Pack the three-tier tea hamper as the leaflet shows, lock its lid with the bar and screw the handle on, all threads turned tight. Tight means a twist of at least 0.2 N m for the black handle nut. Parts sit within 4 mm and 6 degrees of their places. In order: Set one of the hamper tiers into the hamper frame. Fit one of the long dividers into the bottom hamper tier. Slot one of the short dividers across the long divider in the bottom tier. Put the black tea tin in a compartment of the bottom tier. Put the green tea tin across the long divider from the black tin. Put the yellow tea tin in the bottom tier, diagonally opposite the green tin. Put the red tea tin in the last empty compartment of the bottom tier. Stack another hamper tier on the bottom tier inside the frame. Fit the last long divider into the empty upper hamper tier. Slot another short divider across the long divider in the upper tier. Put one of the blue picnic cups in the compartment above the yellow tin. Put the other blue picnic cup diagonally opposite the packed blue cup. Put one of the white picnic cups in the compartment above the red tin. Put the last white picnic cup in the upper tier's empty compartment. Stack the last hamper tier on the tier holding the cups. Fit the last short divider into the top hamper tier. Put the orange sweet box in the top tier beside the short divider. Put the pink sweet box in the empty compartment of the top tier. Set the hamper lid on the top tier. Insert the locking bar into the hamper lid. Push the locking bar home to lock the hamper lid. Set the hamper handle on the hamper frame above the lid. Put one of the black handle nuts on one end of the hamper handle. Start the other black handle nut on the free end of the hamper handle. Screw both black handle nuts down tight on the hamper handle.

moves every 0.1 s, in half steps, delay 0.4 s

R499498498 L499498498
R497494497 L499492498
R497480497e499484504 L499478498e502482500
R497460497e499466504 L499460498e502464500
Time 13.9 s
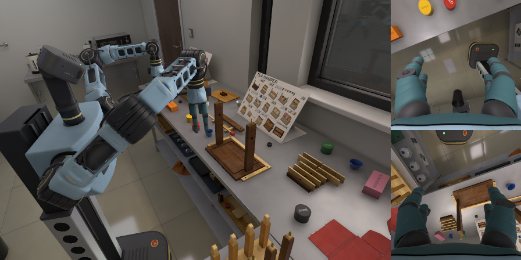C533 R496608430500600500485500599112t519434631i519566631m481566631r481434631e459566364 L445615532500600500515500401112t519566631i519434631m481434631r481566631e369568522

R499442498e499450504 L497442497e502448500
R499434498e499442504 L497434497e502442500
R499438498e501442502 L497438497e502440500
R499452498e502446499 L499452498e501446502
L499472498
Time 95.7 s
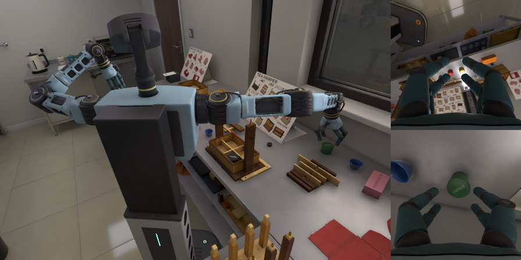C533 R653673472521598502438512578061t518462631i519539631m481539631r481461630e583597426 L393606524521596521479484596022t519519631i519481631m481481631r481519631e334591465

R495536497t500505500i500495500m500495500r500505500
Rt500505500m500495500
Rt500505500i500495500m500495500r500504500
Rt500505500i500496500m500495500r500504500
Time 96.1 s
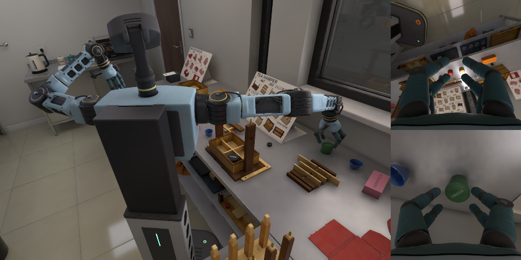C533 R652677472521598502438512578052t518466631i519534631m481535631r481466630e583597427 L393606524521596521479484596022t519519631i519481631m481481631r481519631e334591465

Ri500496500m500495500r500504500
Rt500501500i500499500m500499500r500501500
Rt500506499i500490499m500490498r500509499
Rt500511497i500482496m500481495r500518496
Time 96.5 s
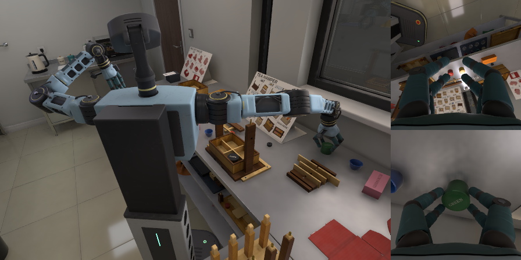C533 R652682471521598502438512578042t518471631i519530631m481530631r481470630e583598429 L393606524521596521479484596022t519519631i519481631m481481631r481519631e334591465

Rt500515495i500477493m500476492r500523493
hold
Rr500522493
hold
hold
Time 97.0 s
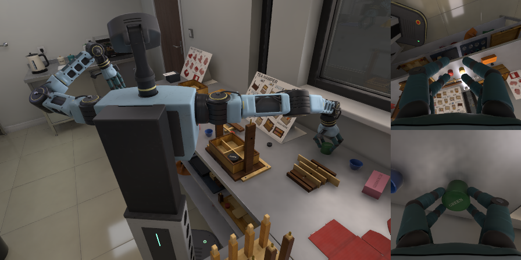C533 R652682471521598502438512578037t518474631i519527631m481527631r481473631e583598429 L393606524521596521479484596022t519519631i519481631m481481631r481519631e334591465

R498494500 L499494498
R498480500e500486500 L499482498e500482502
R498462500e500470498 L499462498e501466502
R499442498e499456494 L497444497e503454505
R497440497e501450494 L497444497e501450504
R497442497e500448498 L497444497e501450504
R496446499e500448502 L498450500e500448500
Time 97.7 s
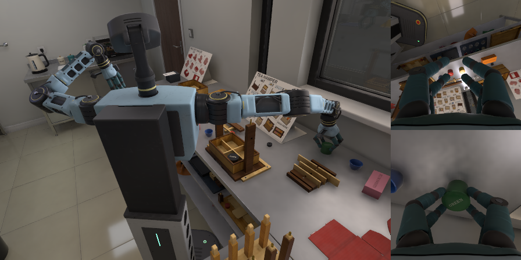C533 R652681471521598502438512578035t519475630i519526631m481527631r481473631e583597428 L393605524521596521479484596022t519519631i519481631m481481631r481519631e335589465

R498456500e500450510 L498458500e499448496
Re500464510 Le495462497
hold
hold
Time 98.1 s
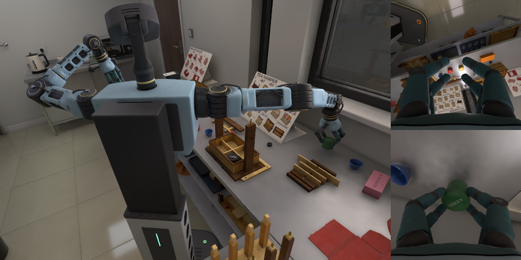C533 R652673471521598502438512578035t519475630i519526631m481527631r481473631e583591428 L393597524521596521479484596022t519519631i519481631m481481631r481519631e335583465

hold
hold
R499470498
R499444498
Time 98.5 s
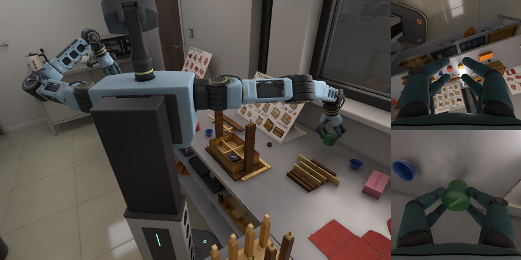C533 R652668471521598502438512578035t519475630i519526631m481527631r481473631e583585429 L393592524521596521479484596022t519519631i519481631m481481631r481519631e334576465

R499418498
R497410497
R499430498
R499458498
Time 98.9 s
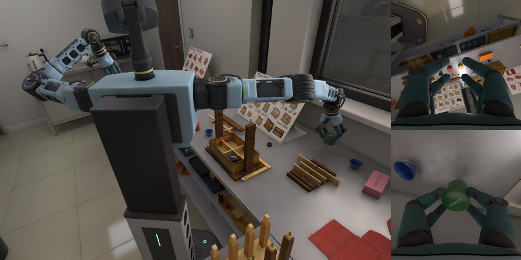C533 R652667472521598502438512578035t519475630i519526631m481527631r481473631e583584429 L393592524521596521479484596022t519519631i519481631m481481631r481519631e334576465

R499482498
hold
hold
hold
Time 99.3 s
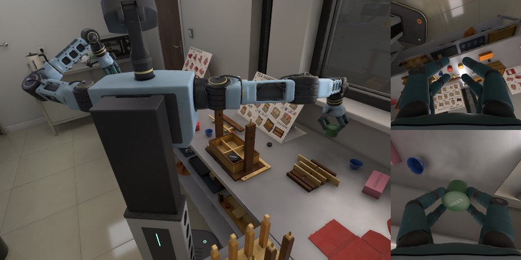C533 R652655471521598502438512578035t519475630i519526631m481527631r481473631e583582423 L393592524521596521479484596022t519519631i519481631m481481631r481519631e334576465

hold
Rt500512497m501478493r501522493 B502504496
B506512489
B511522479
B516530471
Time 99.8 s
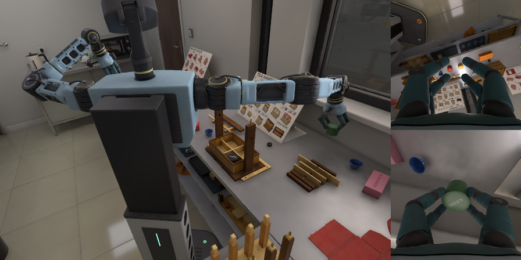C533 R652654471521598502438512578035t519475630i519526631m481527631r481473631e583582422 L393592524521596521479484596022t519519631i519481631m481481631r481519631e334576465

B520538463
B524545456
B527552449
Rt499512497i501478493m501478493r501522493 B530556445
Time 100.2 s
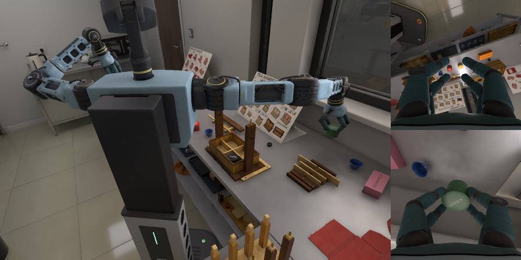C533 R650654468521598501440512580035t519475630i519526631m481527631r481473631e579582421 L393592528521596520482484597022t519519631i519481631m481481631r481519631e332576471

R498498500 B533560441
B535562438
B535564436
B535564437
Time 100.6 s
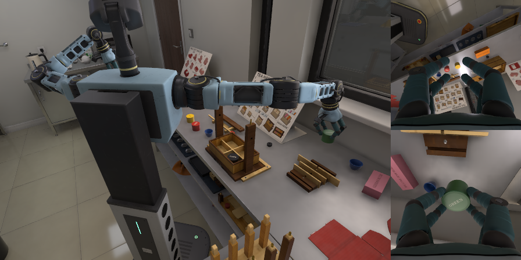C533 R638654456521598499450512586035t519475630i519526631m481526631r481473631e563582417 L390592547524596517494484598022t519519631i519481631m481481631r481519631e324576497

B535563438
B534561440
Ri501478493m501478493r501522493 B531557443
Ri501478493m501478493r501522493 B528552449
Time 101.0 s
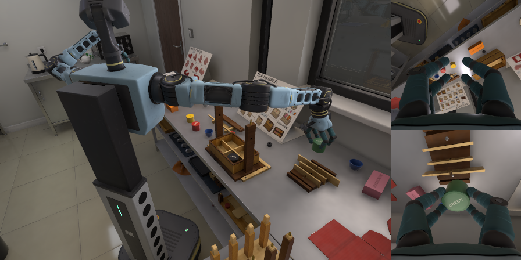C533 R620653441520598495466512593035t519475630i519526631m481526631r481473631e540582416 L392592573526596513511484598022t519519631i519481631m481481631r481519631e318576536

Ri501478493m501478493r501522493 B524546455
Ri501478493m501478493r501522493 B521539462
Ri501478493m501478493r501522493 B516531469
Ri501478492m501478493r501522492 B512523478
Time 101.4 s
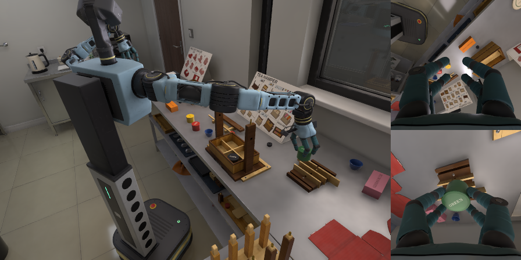C533 R600653430519598491483512598035t519475630i519526631m481526631r481473631e517582419 L397592599528596508527484595022t519519631i519481631m481481631r481519631e318576575

Ri501478492m501478493r501522492 B507514486
Ri501478492m501478493r501522492
Ri501478493m501478493r501522493
Ri501479493m501478493r501522493
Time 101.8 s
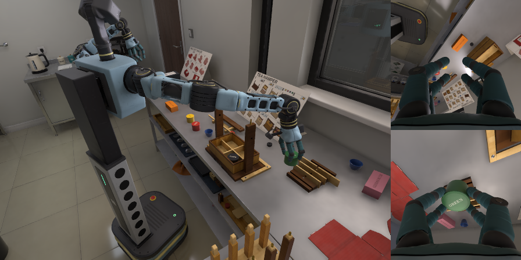C533 R586653424518598489494512599035t519475630i519526631m481526631r481473631e502582422 L403592616529596505538484591022t519519631i519481631m481481631r481519631e322576600

Ri501478493m501478493r501522493
Ri501478493m501478493r501522493
Ri501478493m501478493r501522493
Ri502478493m502478493r502522493
